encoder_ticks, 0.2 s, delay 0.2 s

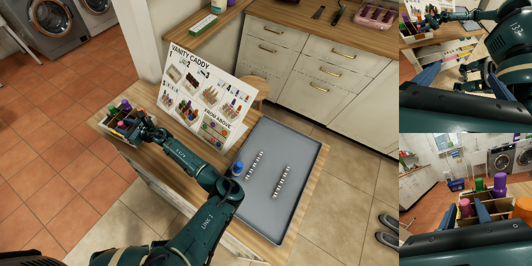R joints 45 41 -62 86 -51 19 -74, 588 -81 929, 54 82 -21, 83 -55 -1, 42. L joints -1 69 45 128 -37 97 -25, 241 258 1183, 0 -81 -59, -99 -9 13, 110. Torso joints 406. Base. Camera 118 -336 1542, 53 -7 -84, -15 -99 -1
2564,2516,1347,3022,1473,2267,1209,42,2042,2834,2559,3509,1626,3152,1760,110,406,0,0,2048

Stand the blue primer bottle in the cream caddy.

2624,2554,1293,3067,1469,2237,1270,42,2043,2835,2559,3509,1628,3152,1761,110,405,0,0,2048
